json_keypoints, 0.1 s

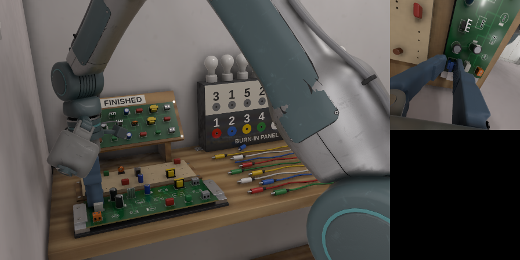R 558 104 33, -7 2 -100, -94 34 7, 20. Base. Camera -98 347 398, 75 -58 -32, -62 -78 -3
{"arm": {"points": [566.3, 102.2, 152.4, 576.8, 97.2, 31.3, 539.3, 111.0, 34.1]}, "base": [0.0, 0.0, 0.000]}

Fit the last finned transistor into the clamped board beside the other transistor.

{"arm": {"points": [564.9, 102.8, 162.1, 575.7, 98.0, 41.0, 538.1, 111.7, 43.8]}, "base": [-0.2, 0.0, 0.000]}
